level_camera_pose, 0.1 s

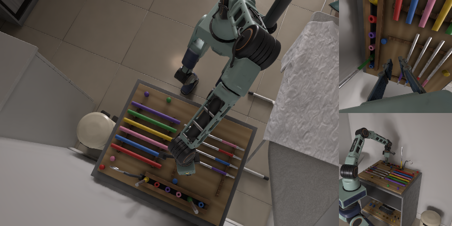R 69 982 -10, 13 97 -21, -9 22 97, 23. Base. Camera 1100, -1 97 22, 100 1 0
R517746248513597479491522597023 B500500500

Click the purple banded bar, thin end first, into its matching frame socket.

R530748248535591479509519598023
